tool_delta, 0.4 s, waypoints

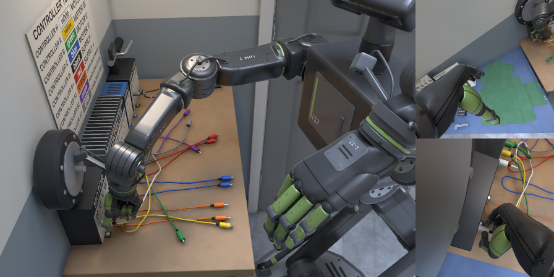R -255 729 578, -35 80 -48, 9 54 84, 1, tips 16 35 106, 18 56 108, 7 45 63, -10 43 56, -22 42 51. L 130 402 331, 0 100 0, 96 0 26, 96, tips 15 12 123, 21 -106 124, 4 -106 125, -13 -107 122, -28 -104 102. Base. Camera 1634, -1 63 78, 100 2 0

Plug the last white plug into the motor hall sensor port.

R513498503499500503499t505520487i505480486m500499501r500500500l501499500 L500499500500500500500t500500500m500500500 B500500500
